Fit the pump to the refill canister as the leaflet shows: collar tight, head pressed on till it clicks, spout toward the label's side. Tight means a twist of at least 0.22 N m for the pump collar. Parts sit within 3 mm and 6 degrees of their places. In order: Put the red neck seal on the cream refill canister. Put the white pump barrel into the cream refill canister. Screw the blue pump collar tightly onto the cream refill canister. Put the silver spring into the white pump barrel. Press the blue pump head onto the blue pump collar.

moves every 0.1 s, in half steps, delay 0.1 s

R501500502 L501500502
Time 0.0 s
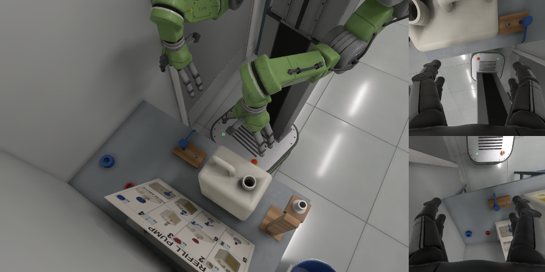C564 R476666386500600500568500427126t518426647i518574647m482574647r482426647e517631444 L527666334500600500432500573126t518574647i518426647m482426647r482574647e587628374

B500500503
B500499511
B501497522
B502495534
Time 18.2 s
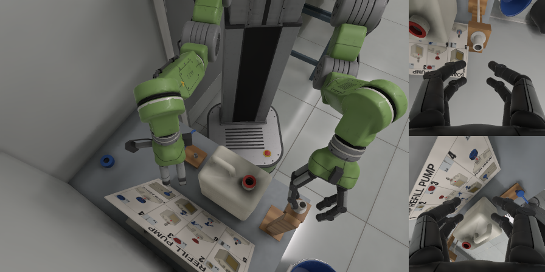C564 R476653303495598483481516597056t519464646i518536647m482536646r482464647e495623382 L555646277474582448589500455040t518528647i518472647m482472647r482528647e588643367

R501498503
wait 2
L504516501t500498499i500504499m500504499r500496499e507496513
L506534502t500489497i500516495m500516495r500484495e507504523
L507550504t500497500i500504499m500504499r500496499e508514528
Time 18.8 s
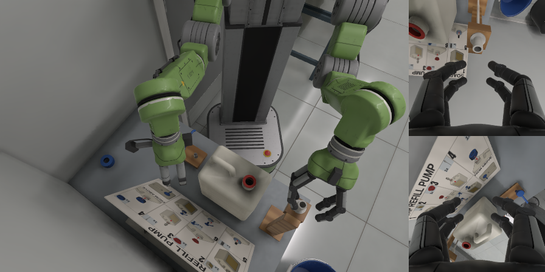C564 R476652303495598483481516597056t519464646i518536647m482536646r482464647e496623382 L555648277474582449589500455037t518527646i518474646m482474646r482526646e589643368

L505558506t500489498i500515496m500515496r500485496e509520526
L503548503t500504502i500493503m500493503r500507503e506514521
R501498503 L501534503e504510514
L502516501t500507502i500490503e502504507
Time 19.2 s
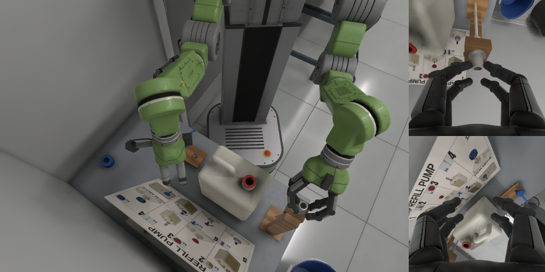C564 R476652303495598483481516597056t519464646i518536647m482536646r482464647e496623382 L556659278474582449589500455023t518520646i518482645m482482645r482518645e591646373

Li500496501e499502502
Lt500501500
hold
hold
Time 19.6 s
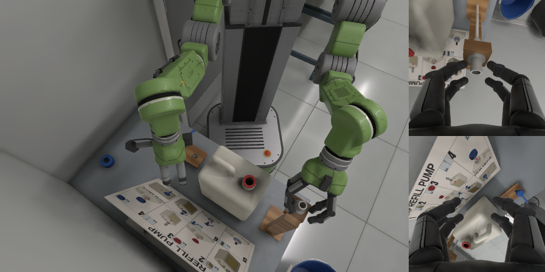C564 R476652303495598483481516597056t519464646i518536647m482536646r482464647e496623382 L556660277474582448589500455034t518525647i518475647m482475647r482525647e591647374

hold
Lt500497500i500503500m500503500r500497500
Lt500492500i500509500m500509500r500491500
Lt500498499i500503499m500503499r500497499
Lt500495498i500509497m500509497r500491497
Lt500496500i500504500m500504500r500496500
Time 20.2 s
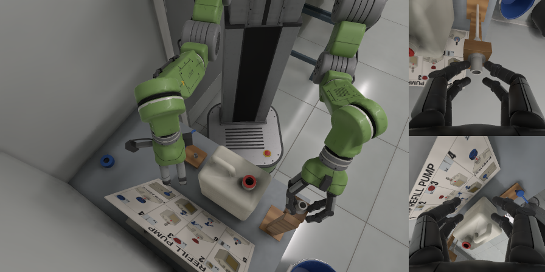C564 R476652303495598483481516597056t519464646i518536647m482536646r482464647e496623382 L556660277474582448589500455024t518520646i518480647m482481646r482520646e591647374

Lt500497501
Lt500498501i500497501m500502501r500498501
Li500502499m500501500r500499500
Lt500497499i500506498m500504498r500496498
hold
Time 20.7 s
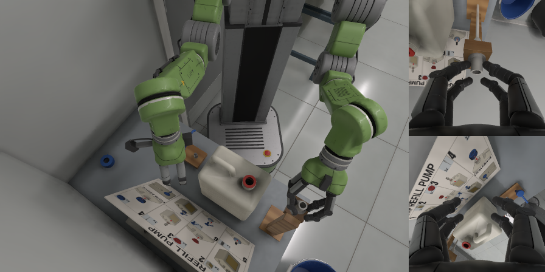C564 R476652303495598483481516597056t519464646i518536647m482536646r482464647e496623382 L556660277474582448589500455020t518517647i518481647m482485647r482515647e591647374

Lt500497499i500507499m500504499r500496499
Lt500497499
hold
Li500506498
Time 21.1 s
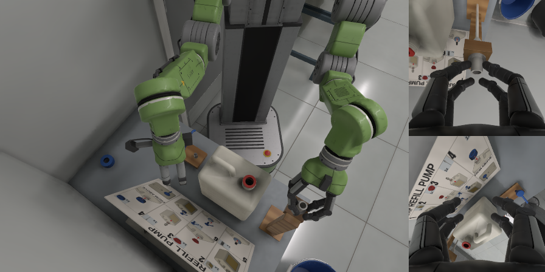C564 R476652303495598483481516597056t519464646i518536647m482536646r482464647e496623382 L556660278474582448589500455018t518516646i518483647m482489645r482511645e591647374

hold
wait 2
L501488503
L501476503
L501460503t500496498i500507497m500501499r500499499
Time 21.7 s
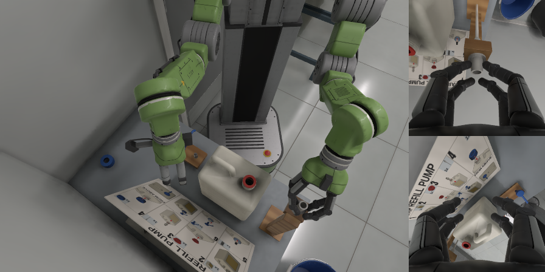C564 R476652303495598483481516597056t519464646i518536647m482536646r482464647e496623382 L556659278474582448589500455017t518516646i518483647m482489645r482511645e591647374

L501444503r500498499
L501426503t500494498m500502499
L500412500i500508498m500502500r500498500
L500402500t500493498m500503499r500497499
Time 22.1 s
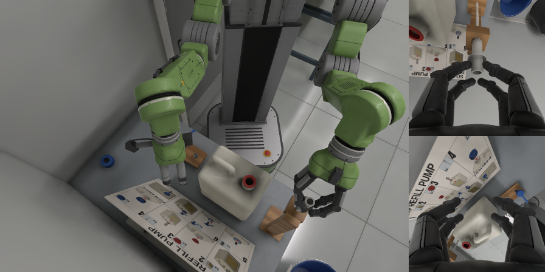C564 R476652303495598483481516597056t519464646i518536647m482536646r482464647e496623382 L556646278474581448589500455017t518516646i518484646m482491644r482509644e590643369

L501396503i500510497m500503499r500497499
L501396503t500493498i500512496m500503499r500497499
L501394503
L499394502i500511496
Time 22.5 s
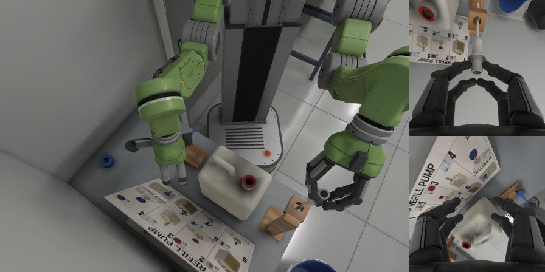C564 R476653303495598483481516597056t519464646i518536647m482536646r482464647e496623382 L556621277474581448589500455016t518516646i518484647m482493644r482507644e586630357

L499394502
L501394503
L496400505
L473424519
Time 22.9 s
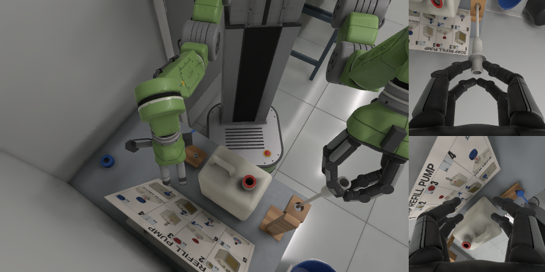C564 R476653303495598483481516597056t519464646i518536647m482536646r482464647e496623382 L555599278474582448589500455016t518516647i518484647m482493644r482507644e584612351

L445456535
L423486547
L415506551
L420512549
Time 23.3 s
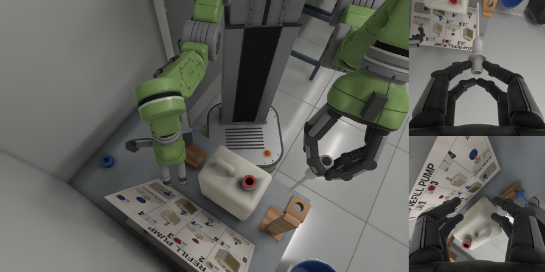C564 R476652303495598483481516597056t519464646i518536647m482536646r482464647e496623382 L543594285474582448589500455016t518516647i518484647m482493644r482507644e579607355

L430514543
L445510535
L460506527
L473504521502502501500
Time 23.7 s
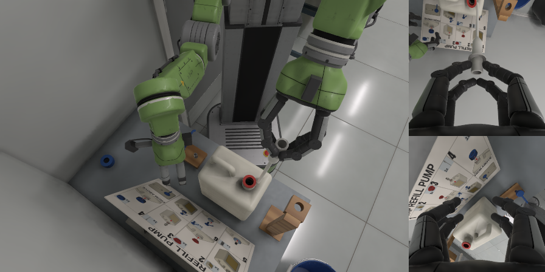C564 R476653303495598483481516597056t519464646i518536647m482536646r482464647e496623382 L528597294474582448589500455016t518516647i518484647m482493644r482507644e569610361

L481504515
L491502510
hold
L501498503
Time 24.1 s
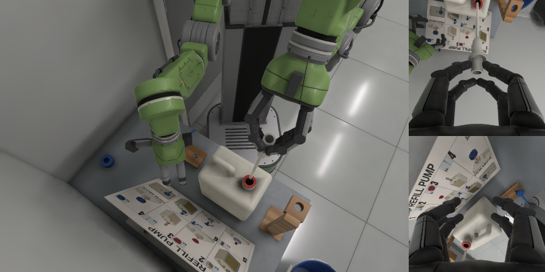C564 R476653303495598483481516597056t519464646i518536647m482536646r482464647e496623382 L525598295474582449589500454016t518516647i518484647m482493644r482507644e568610362

hold
hold
L500508500
L497516497
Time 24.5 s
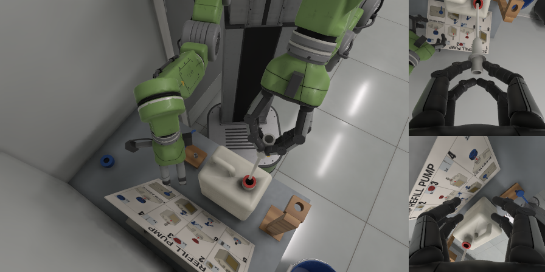C564 R476652303495598483481516597056t519464646i518536647m482536646r482464647e496623382 L525599295474582449589500454016t518516647i518484647m482493644r482507644e568611362

L498524499e503520505
L501530503e509522511
L503546503e515530519
L503560505e518542524
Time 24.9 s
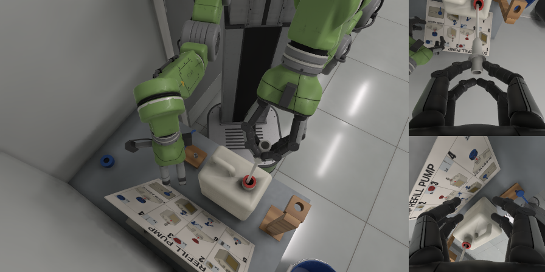C564 R476653303496598483481516597056t519464646i518536647m482536646r482464647e496623382 L524606295474582449589500454016t518516647i518484647m482493644r482507644e569616364

L505576506
L505588506
L503592503
L503592503
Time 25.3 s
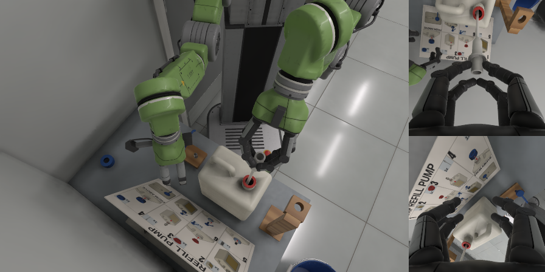C564 R476652303495598483481516597056t519464646i518536647m482536646r482464647e496623382 L525621295474582449589500454016t518516647i518484647m482493644r482507644e572625368

L503590505
L505586506
L505572506
L505558506
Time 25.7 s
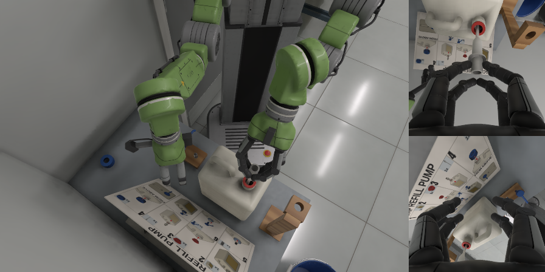C564 R476653303495598483481516597056t519464646i518536647m482536646r482464647e496623382 L525641295474582449589500454016t518516647i518484647m482493644r482507644e577637374

L503544503
L501538503
L501536503
L503534505
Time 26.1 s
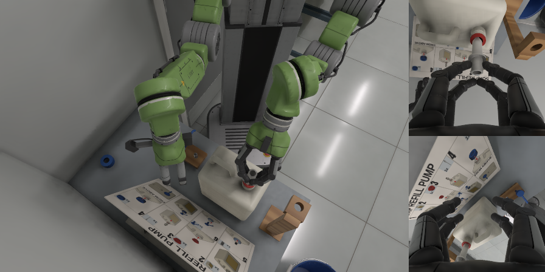C564 R476652303495598483481516597056t519464646i518536647m482536646r482464647e496623381 L525650296474582449589500454016t518516647i518484647m482493644r482507644e580642378

L503534505
L503532503
L503532503
L501526503
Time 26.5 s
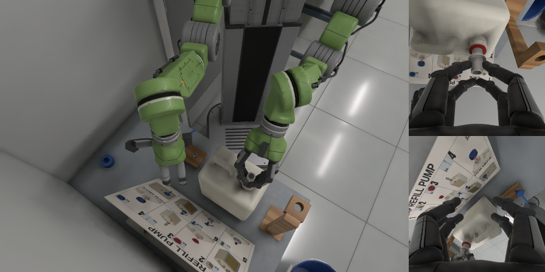C564 R476652303495598483481516597056t519464646i518536647m482536646r482464647e496623381 L525658296474582449589500454016t518516647i518484647m482493644r482507644e582645381

L501516503
hold
hold
hold
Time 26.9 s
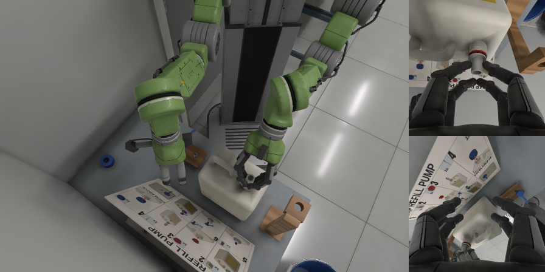C564 R476653303495598483481516597056t519464646i518536647m482536646r482464647e496623381 L525661296474582449589500454016t518516647i518484647m482493644r482507644e583646382

Lt500496499i500506499m500501500r500499500
Lt500499500i500501500m500501500r500499500
Lt500501500i500499500m500499500r500501500
R501500503 Lt500502500i500499500m500498500r500502500
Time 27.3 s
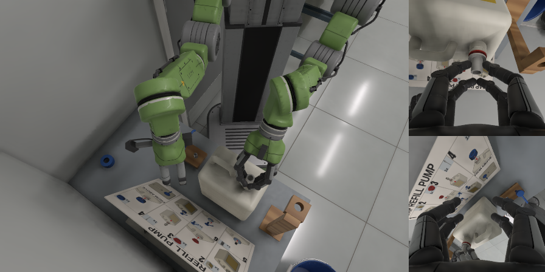C564 R476652303495598483481516597056t519464646i518536647m482536646r482464647e496623381 L525661296474582449589500454018t518517647i518483647m482493644r482507644e583646382

R492506506500498500500 Lt500502500i500498500m500497500r500503500
R479514512500494500500 L501496503t500503499i500497499m500497500r500503500
R462528520502488501500 L501486503t500507499i500493499m500488501r500512501
R446540525504484501500 L503470503t500505500i500495500m500488502r500512502
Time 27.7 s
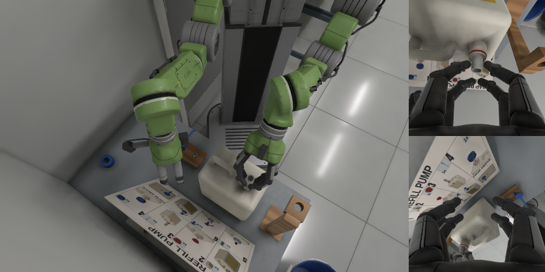C564 R473655304496599483478515596056t519464646i518536647m482536646r482464647e495624382 L525660296474582449589500454023t518520647i518481647m482490644r482510644e583646382

R432550529504482501500 L514454502i500496500m500489502r500511502
R423556533504480501500 L529448503503496499500i500499500r500506501
R420558534506480502500 L559468506516490496500m500496501r500504501
R422558535506480502500 L586498506530482497500
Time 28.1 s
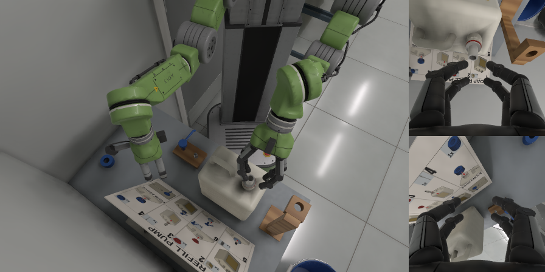C564 R457666311498599486465512593056t519464646i518536647m482536646r482464647e492627385 L529651296475583450590501456032t518524647i518476647m482478646r482522646e582644380

R422558535504478501500 L599518505537478495500
R422558535504478501500 L601526504536476492500
R422558535506480502500 L601532506534478492500
R420558534505480504500 L598534507532478491500
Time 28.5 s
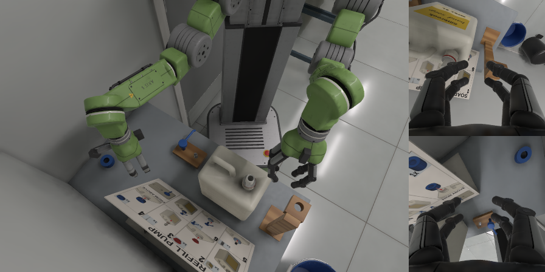C564 R439681319500600491449508586056t519464646i518536647m482536646r482464647e486630384 L553657298486595471596506473032t518524647i518476647m482476647r482524647e587639375

R420558536505478504500 L598534507531478489500
R420558536503478503500 L596534507529478488500
R420558534503480503500 L589534504526480489500
R420558534505480504500 L578530505524482491500
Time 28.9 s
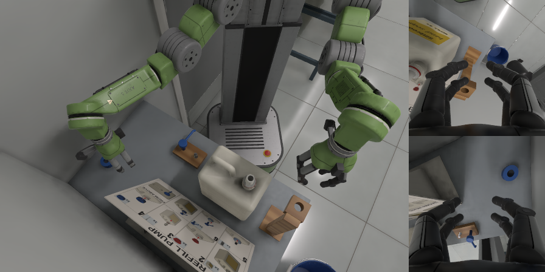C564 R423692325501600494437505578056t519464646i518536647m482536646r482464647e480631383 L570663299495599488599504488032t518524647i518476647m482476647r482524647e591636373

R420556534505478504500 L559520506519488493500
R423556533504478501500 L539514504512492495500
R430550531503482503500 L520506504
R439544527503484503500e476502495 L508502502501498498500e501464509
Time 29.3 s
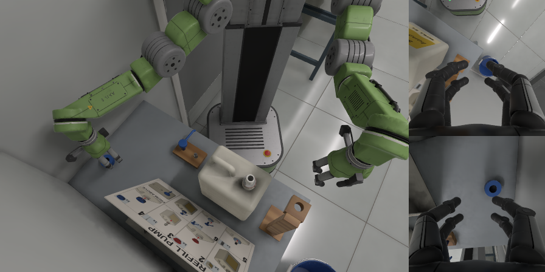C564 R407705333502600498426503567056t519464646i518536647m482536646r482464647e469632380 L581667299499600500600501496032t518524647i518476647m482476647r482524647e594632371

R454532519503488503500
R469518511501492503500 L501498503
R487508507
hold
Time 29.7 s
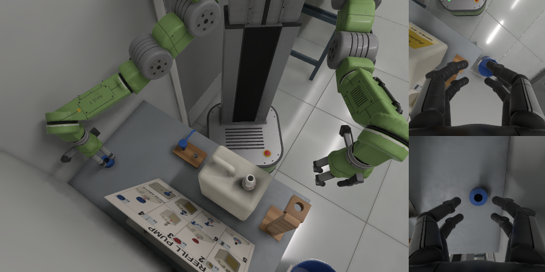C564 R397712336501600500421501562056t519464646i518536647m482536646r482464647e460631377 L581667300500600500600500496032t518524647i518476647m482476647r482524647e594627372

hold
hold
hold
hold
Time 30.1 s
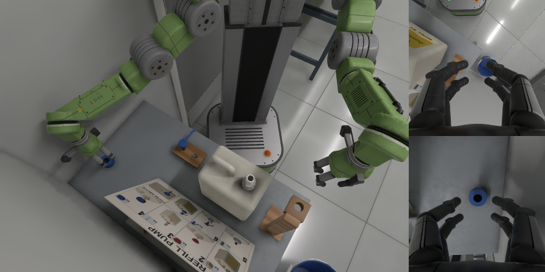C564 R398712336500600500421500562056t519464646i518536647m482536646r482464647e460631378 L581667299500600500600500496032t518524647i518476647m482476647r482524647e594628372

R499508502t500501500i500499500
R501522503t500504499i500494499m500494499r500506499
R501536503t500502500i500498500m500498500r500502500
R501546504i500498500m500498500r500502500
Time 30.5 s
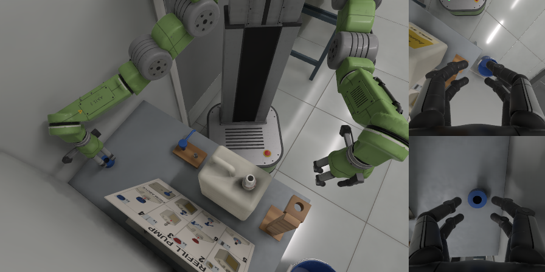C564 R397717337501600500421501562050t519466646i518533646m482533646r482467646e459632377 L581667299500600500600500496032t518524647i518476647m482476647r482524647e594628372

R501544504t500503500i500495500m500496500r500504500
R501538503t500501500i500499500m500499500r500501500
R502528501499498502500t500504499i500495499m500495499r500505499
R502520501t500500501i500502500m500501500r500499500
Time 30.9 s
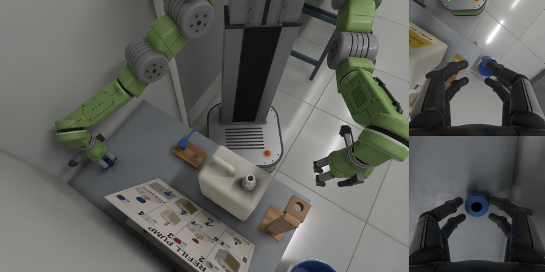C564 R397725337501600500421500561046t519468646i518530646m482531646r482469646e457632375 L581667299500600500600500496032t518524647i518476647m482476647r482524647e594628372

hold
R501500503t500499501m500502501
R503498503
hold
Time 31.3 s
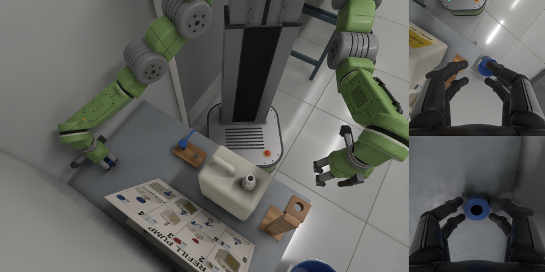C564 R397727337500600500421500561048t519468647i518532646m482532646r482469646e456632375 L581667299500600500600500496032t518524647i518476647m482476647r482524647e594628372

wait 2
Rt500506500i500495500m500494500r500505500
Rt500512500i500489500m500489500r500511500
Rt500513500i500488500m500488500r500511500
Rt500506499i500494500m500495500r500506500
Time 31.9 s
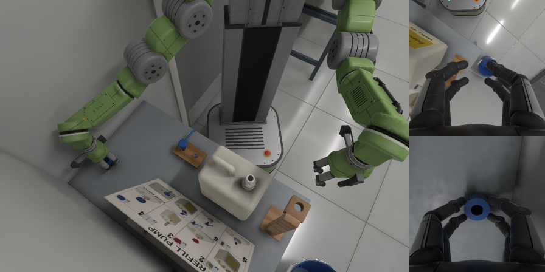C564 R397727337500600500421500561035t519475647i518526647m482526647r482475646e457632375 L581667299500600500600500496032t518524647i518476647m482476647r482524647e594628372

Rt500503499i500499500m500498499r500500501
Rt500507497i500492497m500492497r500506498
Rt500512496i500486495m500485495r500512496
Rt500515495i500481494m500481494r500517494
Ri500483495
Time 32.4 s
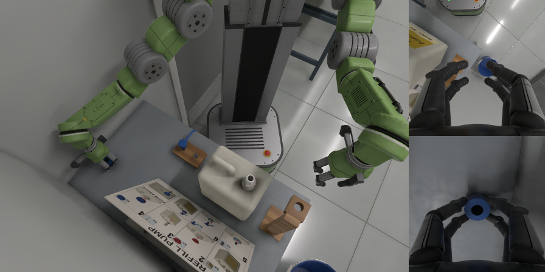C564 R397727337500600500421500561031t519477647i518524646m482524646r482478646e457633375 L581667299500600500600500496032t518524647i518476647m482476647r482524647e594628372

Rr500515495
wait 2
R501492503 L501494503
R501480503e497476497 L501482503e499482497
R501464503e495456496 L501464503e499464497
R500450500e495444496 L501452503e499452497
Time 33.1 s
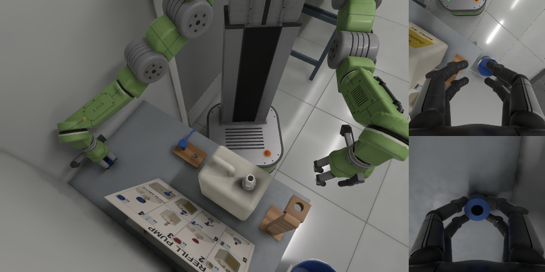C564 R397725337500600500421500561030t519478647i518524646m482524646r482479646e457631375 L581666299500600500600500496032t518524647i518476647m482476647r482524647e594626372

R504450501e499450497 L503454503e499454496
R504458501e499458497 L503460503e499460497
R503474503e497474497 L501474503e499476497
Le499490497
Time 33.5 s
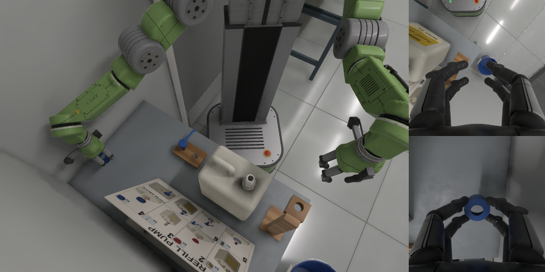C564 R397716337500600500421500561029t520479646i518523646m482522646r482479646e456621375 L581656299500600500600500496032t518524647i518476647m482476647r482524647e594617372

Re498500499 L502498501e499498496
hold
hold
hold
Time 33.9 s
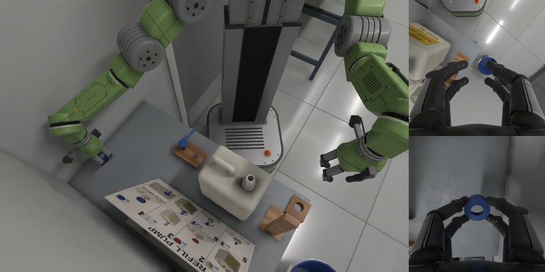C564 R397715337500600500421500561029t520479646i518523646m482522646r482479646e456620375 L581655299500600500600500496032t518524647i518476647m482476647r482524647e594615372

R511488499500498500500
R521480492500494500500
R538466485500488500500
R553452479500482500500
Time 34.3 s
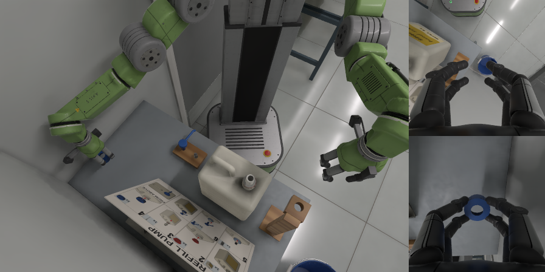C564 R399713336500600500419500559029t520479646i518523646m482522646r482479646e459620375 L581655299500600500600500496032t518524647i518476647m482476647r482524647e594616372

R567440473500476500500
R575434469500474500500t498512496i501483495m501484495r501515495
R578432465501472498500
R578432465501472498500i501483495m501484495r501515495
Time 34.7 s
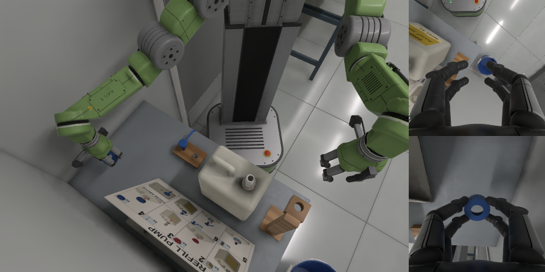C564 R414699329499600500410499543029t519479646i518523646m482523646r482479646e473622379 L581655299500600500600500496032t518524647i518476647m482476647r482524647e594615372

R578432465501472498500i501483494m501484495r501515495
R578430465501472498500i501483494m501484495r501515495
R578430464501472498500i501483494m501484495r501515495
R580432466501472498500i501483495m501484495r501515495
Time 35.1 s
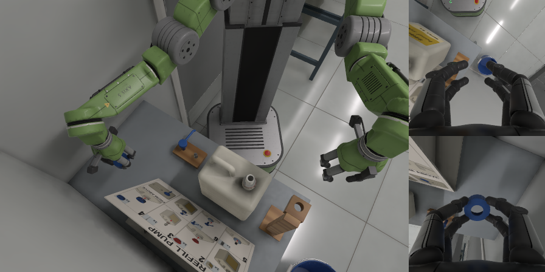C564 R428687322499600499404499526029t519479647i518523646m482523646r482479646e480620380 L581655299500600500600500496032t518524647i518476647m482476647r482524647e594615372

R583434467501472498500i501483495m501484495r501515495
R585436470501472498500i501483495m501484495r501515495
R589440471503472499500i501483494m501484495r501515495
R592444474503472499500i501483494m501484495r501515495
